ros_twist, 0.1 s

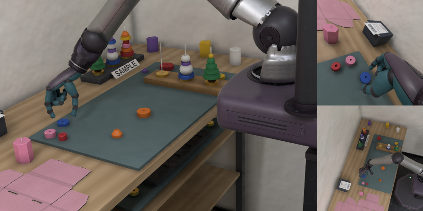R 665 120 888, -10 14 -98, 82 57 0, 29, tips 15 16 124, 15 77 126, 6 43 74, -10 40 66, -21 39 59. Base. Camera -330 1080 1504, 51 -75 -41, -84 -54 -7

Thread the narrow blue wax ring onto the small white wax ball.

twist: {linear: {x: 0.005, y: 0.004, z: -0.029}, angular: {x: 0.00, y: 0.00, z: 0.00}}
gripper: {position: 0.029}
thumb: {thumb_x: 0.000, thumb_y: 0.000, thumb_z: 0.000}
index: {index_x: 0.000, index_y: 0.000, index_z: 0.000}
middle: {middle_x: 0.000, middle_y: 0.000, middle_z: 0.000}
ring: {ring_x: 0.000, ring_y: 0.000, ring_z: 0.000}
little: {little_x: 0.000, little_y: 0.000, little_z: 0.000}
cmd_vel: {linear: {x: 0.000, y: 0.000}, angular: {z: 0.00}}
